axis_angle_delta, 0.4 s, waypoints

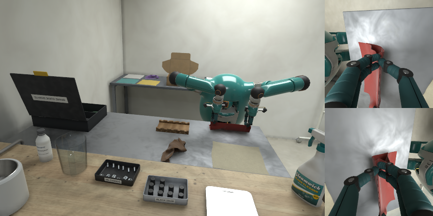R 421 -105 72, -27 0 -96, -96 -1 27, 0, tips 0 -8 145, 12 5 146, -12 5 146. L 418 103 71, -26 0 -96, 96 1 -26, 0, tips 0 7 146, 12 -5 147, -12 -6 147. Base. Camera 1698 -242 621, -92 -15 -36, -17 98 3

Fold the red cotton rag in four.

right position: 2.6 0.0 -2.2; rotation: -0.02 1.00 0.02 4.9; thumb: 0.0 0.7 -0.3; index: 0.0 -0.5 -0.2; middle: 0.0 -0.6 -0.2
left position: 2.7 0.1 -2.2; rotation: -0.03 1.00 -0.02 5.2; thumb: 0.0 -0.8 -0.3; index: 0.0 0.4 -0.2; middle: 0.0 0.5 -0.2
base: 0.0 0.0 0.0
